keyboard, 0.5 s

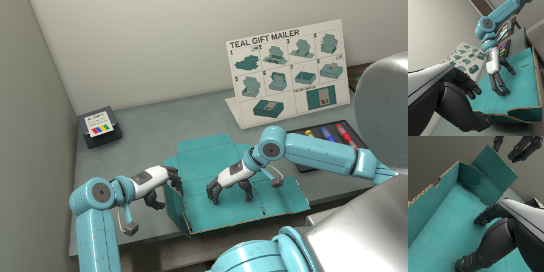R 21 799 618, 0 100 1, -100 0 0, 80, tips 15 2 125, 21 93 126, 4 101 125. L -136 682 550, 24 93 28, -62 37 -69, 43, tips 15 -16 124, 21 -73 126, 4 -74 125. Base. Camera 1666, -5 67 74, 100 7 0

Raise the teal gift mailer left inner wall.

R> z4 L> d1 f18 w50 k5 e15 j9 x43 thumb 2 -28 -6 index -1 18 -4 middle 0 11 -3
